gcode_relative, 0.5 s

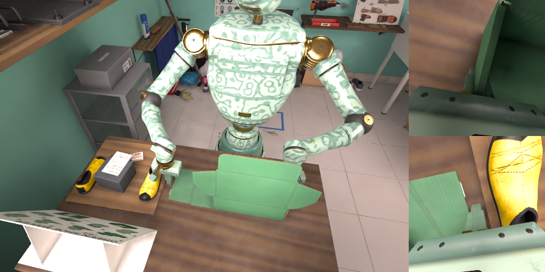R 491 -274 12, 0 -1 -100, 1 -100 1, 0. L 481 189 27, 26 0 -96, 2 -100 0, 9. Base. Camera 1017 2 838, -70 -16 -70, -21 98 -1

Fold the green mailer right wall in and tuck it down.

T1 G91 G1 X0.1 Y9.7 Z20.8 A9.6 B0.5 C0.1 S0.0
T2 G91 G1 X0.0 Y0.0 Z0.0 A0.0 B0.0 C0.0 S0.0
M100 (base) 0.0 0.1 0.0
